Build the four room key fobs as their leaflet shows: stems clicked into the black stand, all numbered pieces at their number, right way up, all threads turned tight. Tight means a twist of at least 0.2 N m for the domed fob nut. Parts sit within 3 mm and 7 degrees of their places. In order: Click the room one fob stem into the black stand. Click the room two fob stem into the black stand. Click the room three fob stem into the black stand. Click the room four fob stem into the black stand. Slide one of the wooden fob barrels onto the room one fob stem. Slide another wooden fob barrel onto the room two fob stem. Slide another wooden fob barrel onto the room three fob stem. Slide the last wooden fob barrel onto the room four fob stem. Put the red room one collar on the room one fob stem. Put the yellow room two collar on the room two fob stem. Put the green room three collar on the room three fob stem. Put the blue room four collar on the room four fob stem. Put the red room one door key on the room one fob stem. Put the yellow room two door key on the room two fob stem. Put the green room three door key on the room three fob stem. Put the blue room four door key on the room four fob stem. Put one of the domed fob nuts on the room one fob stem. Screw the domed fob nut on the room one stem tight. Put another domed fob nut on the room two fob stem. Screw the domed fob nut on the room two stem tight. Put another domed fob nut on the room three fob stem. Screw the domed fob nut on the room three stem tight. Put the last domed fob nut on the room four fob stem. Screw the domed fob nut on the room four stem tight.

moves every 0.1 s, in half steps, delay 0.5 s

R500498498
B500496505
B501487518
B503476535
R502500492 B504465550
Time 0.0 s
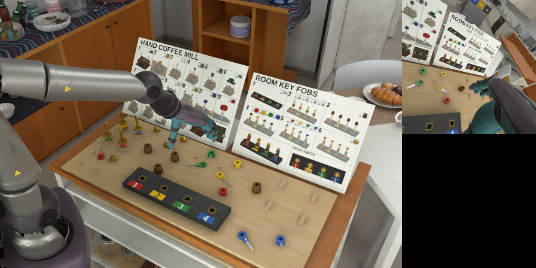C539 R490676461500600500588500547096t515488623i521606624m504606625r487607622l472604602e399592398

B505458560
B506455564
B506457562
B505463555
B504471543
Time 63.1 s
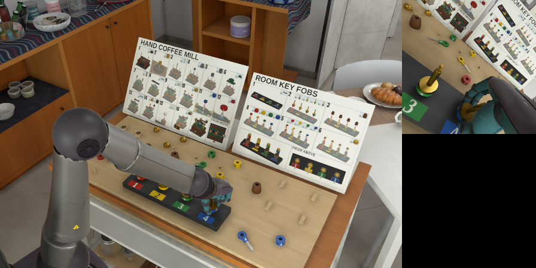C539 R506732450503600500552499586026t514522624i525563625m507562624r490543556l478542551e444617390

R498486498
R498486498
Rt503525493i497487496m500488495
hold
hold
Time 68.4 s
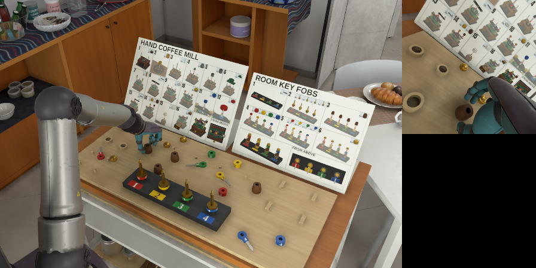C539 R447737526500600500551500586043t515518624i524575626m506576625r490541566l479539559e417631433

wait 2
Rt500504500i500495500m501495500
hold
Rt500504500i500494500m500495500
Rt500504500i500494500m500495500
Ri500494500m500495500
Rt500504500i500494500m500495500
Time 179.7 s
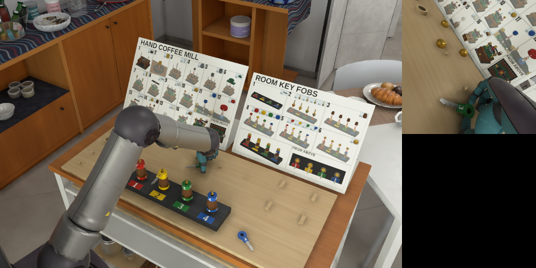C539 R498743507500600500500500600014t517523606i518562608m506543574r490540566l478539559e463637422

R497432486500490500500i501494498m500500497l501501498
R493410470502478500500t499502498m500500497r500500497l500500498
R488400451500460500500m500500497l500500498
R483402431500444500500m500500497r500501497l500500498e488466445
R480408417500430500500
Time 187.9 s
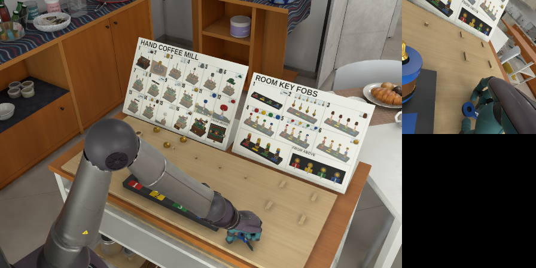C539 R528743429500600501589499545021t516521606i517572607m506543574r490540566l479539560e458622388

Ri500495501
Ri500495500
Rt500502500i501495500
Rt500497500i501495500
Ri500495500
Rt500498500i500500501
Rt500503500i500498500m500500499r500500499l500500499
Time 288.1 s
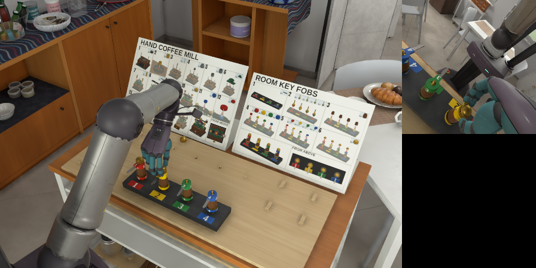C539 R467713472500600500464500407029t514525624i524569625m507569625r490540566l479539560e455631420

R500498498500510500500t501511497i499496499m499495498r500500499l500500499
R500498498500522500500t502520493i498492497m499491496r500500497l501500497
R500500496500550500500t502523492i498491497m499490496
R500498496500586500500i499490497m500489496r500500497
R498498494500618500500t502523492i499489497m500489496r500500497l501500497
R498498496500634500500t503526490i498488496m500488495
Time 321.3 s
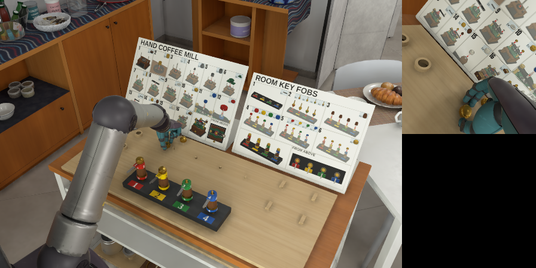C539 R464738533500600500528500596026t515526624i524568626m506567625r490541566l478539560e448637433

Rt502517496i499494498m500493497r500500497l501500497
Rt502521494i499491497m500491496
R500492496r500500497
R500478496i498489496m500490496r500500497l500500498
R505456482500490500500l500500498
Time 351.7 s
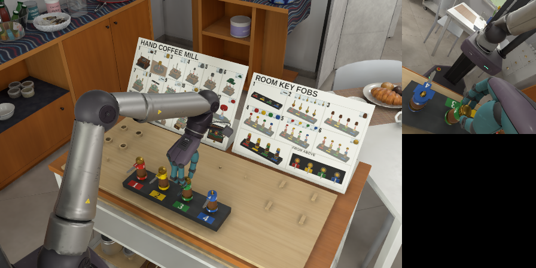C539 R486713461500600500442500419020t515528624i524564625m506563625r490543556l478542551e438631430

R500498500500352498500l501497503
R498498498500352498500i500502500r500497504l500499504
R498498498500350498500m501501501r500498504
R498498498500350500500
R496498498500354500500r500500502l500500502
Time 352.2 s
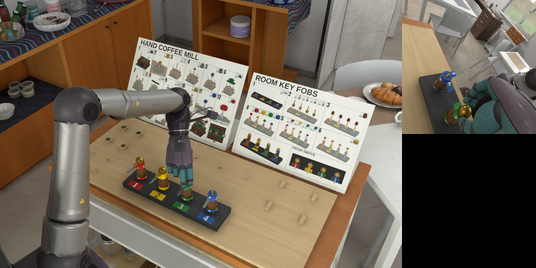C539 R486713461499600501530501405026t515526624i523566625m506567625r490542557l479541552e428623419

R496498498500376498500r500500502
R496498498502400498500r500500502l500500502
R498498498502416500500r500500502
R500498498502424500500l501500502
R500498496502434500500
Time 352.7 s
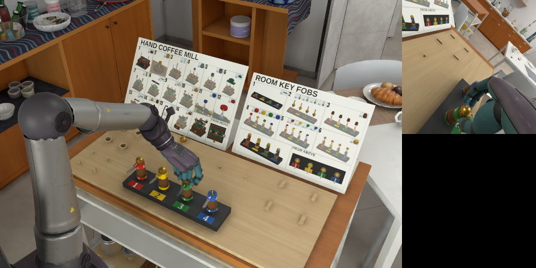C539 R486713461499600500599501484029t515525624i523569625m506569625r490540563l478539557e423614394

R502498496502442498500
R502498496502448498500
R502498498502450500500
R500498498502450500500
R500498498500448500500
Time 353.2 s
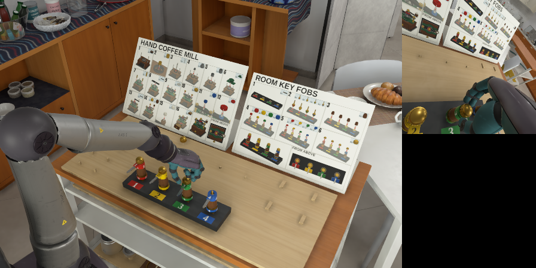C539 R486714461499600499585502553029t515525624i523569625m507569626r490540566l479539559e421613383

R500498498500442500500
R500498500502436500500
R500498502504432500500
R500498500504426500500
R500498500502406500500
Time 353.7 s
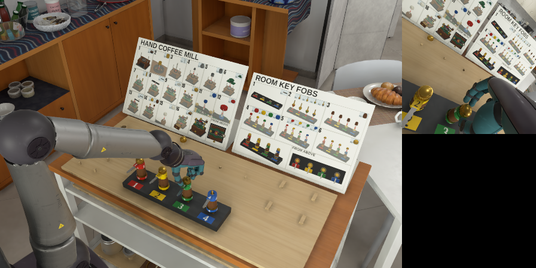C539 R486713460499600499559501581029t515525624i523569625m507569626r490540566l479539560e422613383

R500498498502382500500
R502500498502362500500
R502500498502354502500
R502500496500352502500
R500500494500352502500
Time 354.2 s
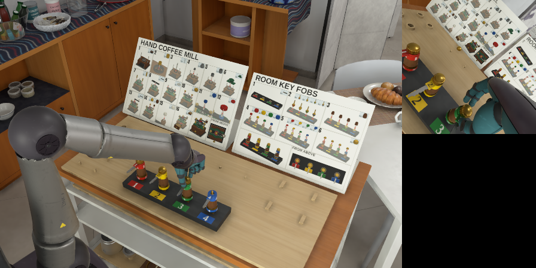C539 R486713461500600499513501599029t515525624i523569625m507569626r490540566l479539560e429614389

R500500494498352500500
R500500496498352500500e555548569
R500500498498352500500
R500500498498356500500
R500498498498378500500
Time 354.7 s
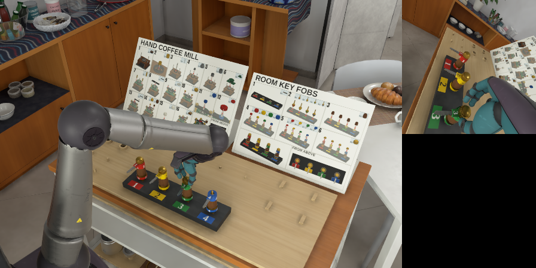C539 R486713461500600500422500563029t515525624i523569625m507569626r490540566l479539560e449621402

R502498498498406500500
R500498498498426500500
R500500498498436498500e522510495
R500500498498444498500e547514474
R502498498500462498500
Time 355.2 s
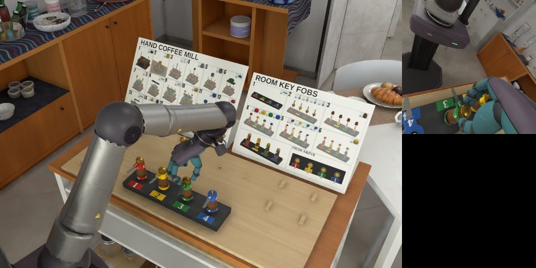C539 R486713461500600501408500460029t515525624i523569625m507569626r490540566l479539560e457629414

R502498498
hold
hold
hold
Rt500504500i500496500m500494499
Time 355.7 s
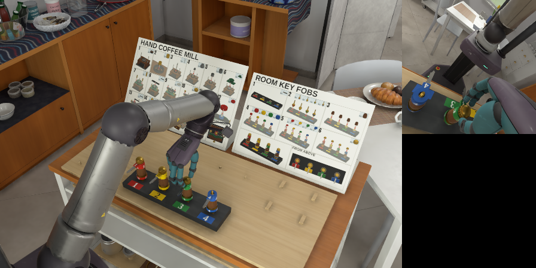C539 R486713461499600500441499419029t515525624i523569625m507569626r490540566l479539560e462631413

hold
R500498498500502500500i500496500m500495500
R500498498500504500500t500499500i500501500m500501500
R500498498500514500500t501511497i499496499m499495498r500501499l500500499
R498500498500532500500t502521493i499491497m499490495r500500497l500500497
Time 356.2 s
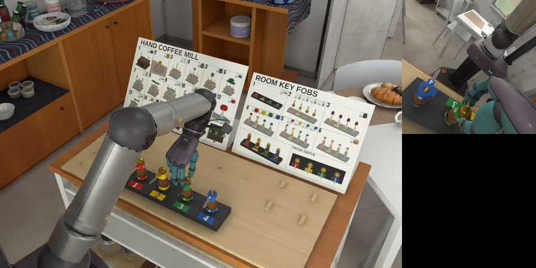C539 R486713461500600500445500416027t515526624i523568625m507568625r490540566l479539560e462631412

R498500496500570500500t501514496i499494498m500493497l501500497
R498498496500604500500t501516496i499493498m500494498r500500497
R498498496500628500500t502519494i499492498m500493498r500500497l501501497
R498498496500638500500t503523492i499491497m499491497
R498498496500642502500t504525490i499489496m499489495r500500497
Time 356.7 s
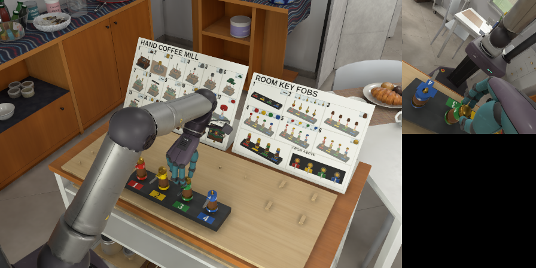C539 R486713461500600500438500421019t515530624i523564625m506563624r490540565l479539559e463631412

R498498498502642502500t505528489i498489496m500488495r500500497l500500498
R498498498502642500500t505529488i498489496l500500498
R496498498502642500500t505528489r500501498l500500498
R496498498500642500500t505526489m499489495l500501498
R498498498500642500500t505525491i498490497r499501499
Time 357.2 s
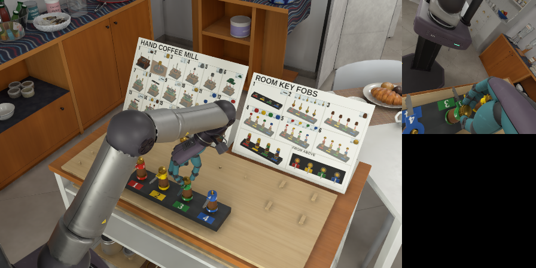C539 R486713461501600499400501498017t514530624i524562624m505562624r491540560l479540555e462627403

R498500498500642500500t505523491i498491497m499490496r499501499
R498500498502638498500t505522492m500491496l500501499
R498498498502618498500i499491497r500501499
R498498498502596498500t504521492r500501499
R498500498500580498500r500502499
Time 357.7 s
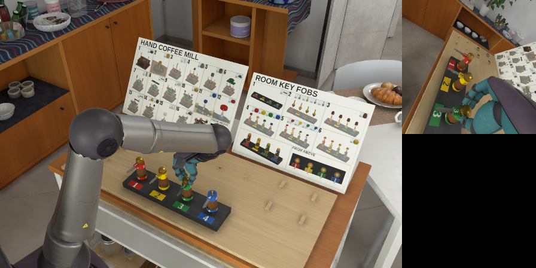C539 R486713461500600499449501586017t514530623i524562624m506562624r491541558l479541552e445617391

R498500498500572498500t504521493
R498500500500564498500t504522492i498490497
R498498500500558500500
R498498500500552500500
R498500500500550500500t504523491i498489496m500490495
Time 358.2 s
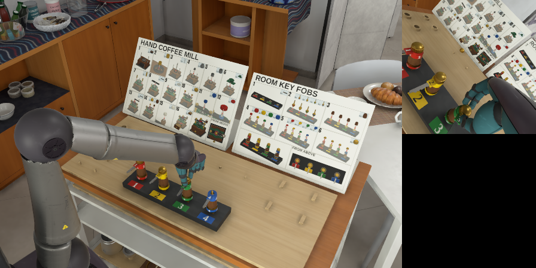C539 R486714460499600500530501595017t515531623i524563625m506563624r490542556l478542551e427613384

R498500500500550498500
R498500500500554498500
R498498500500560498500t505524491i498488496m500489496
R500498500500566498500t505526490i498487496m499488495
R500498500500568498500m499487495
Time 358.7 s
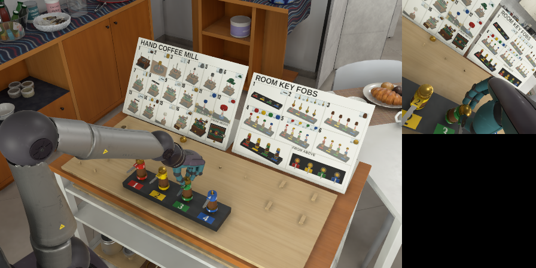C539 R486714460499600500567501574017t515531623i524563625m506563624r490543556l478542551e422613382

R500498500498580498500
R502498500498604500500t505525490m500488495
R502498500498624500500t504524491
R502498500498636498500t504523491i497488496m500490496
R500498500498640498500
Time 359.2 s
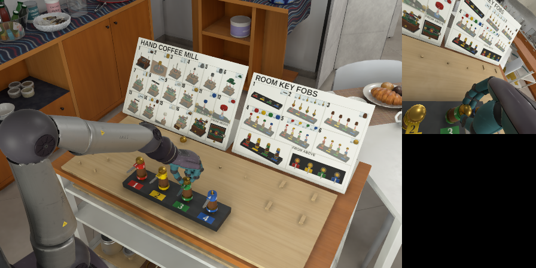C539 R486714461499600500593501537017t515531623i524563625m506563624r490543556l478542551e423613384

R500500498498642498500t504522492i498490496m500491496
R500500498498642500500
R500500498498642500500m500491497
R500498496498640500500
R500498496498640502500
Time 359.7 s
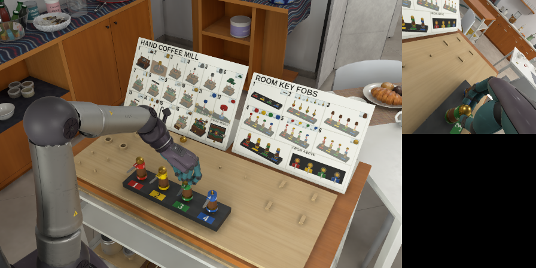C539 R486714461499600501588501452017t515531623i523563625m506562624r490543556l478542551e430616402

R500498496500628502500
R500498496500606502500e543528526
R500498496500582502500
R500500494500570502500e505518526
R500500494500562502500e472522549
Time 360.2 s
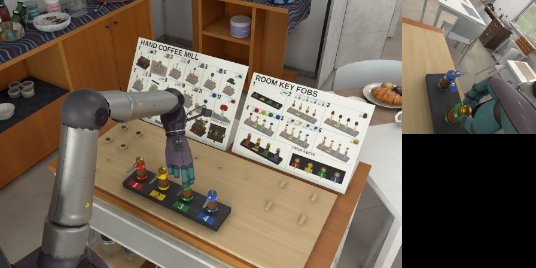C539 R486714461501600500502500400017t516531623i523563624m506562624r490543556l478542551e439626421

R498498496500544500500e464520546
hold
hold
hold
hold
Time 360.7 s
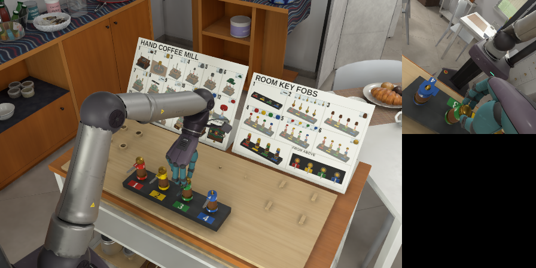C539 R486714461500600500441500420017t515530623i523563624m506562625r490543556l478542551e443631427

R500498496500496500500t502519494i499492498m500493497
R500498496500490500500t501507498i499497499m500497499
R498498496500466500500t500499500i500501500m500501500
R498500496500440500500t500497500i500503500m500503500
R500500498500410500500t500497500i500504500m500504500
R500500498500390500500i500503500
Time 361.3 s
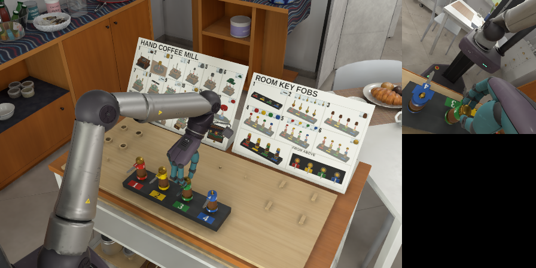C539 R486714461500600500433500426017t515530624i523563624m506562625r490543556l478542551e440632431

R500498498500378500500i500499500
R498496498500372500500t500499500i500499500m500502500r500499502l500499501
R500496498500370500500i500501500r500498506l500498505
R500498500500368500500
R500500500500368500500i500502501m500501501
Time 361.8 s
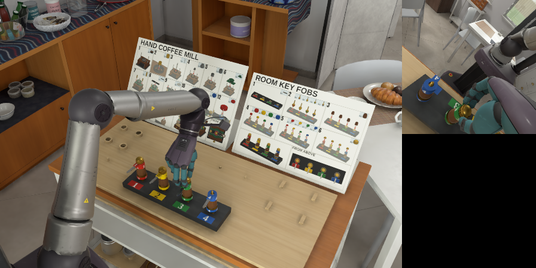C539 R486714461500600500474500403025t515526624i523567624m506566625r490543556l478542551e435629429

R498500500500368498500r500500502
R498500498500370498500t500499501i500501501r500500502l501500502
R496500498500370498500
R496500498500370500500r500500502
R498500498500376500500r500500502l500500502
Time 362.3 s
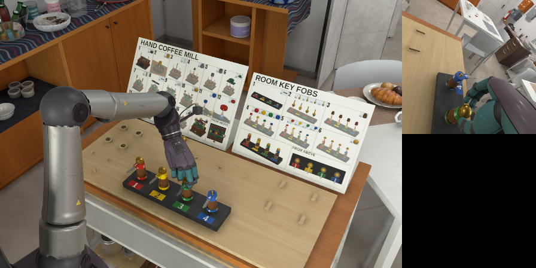C539 R486714461499600500564501423028t515525624i523568625m506568625r490541562l478540556e426620414

R498500498502412498500
hold
R498498498502484498500r500499501l500500501
hold
hold
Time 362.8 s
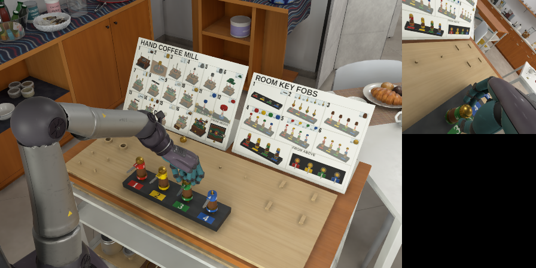C539 R486714461499600499600501509029t515524625i523569626m506569626r490541564l479539558e423614392

hold
Rt500506500i500494500m501494500
hold
R500500498500502502500t500506500i500494500m500494500
Ri500495500m500499500
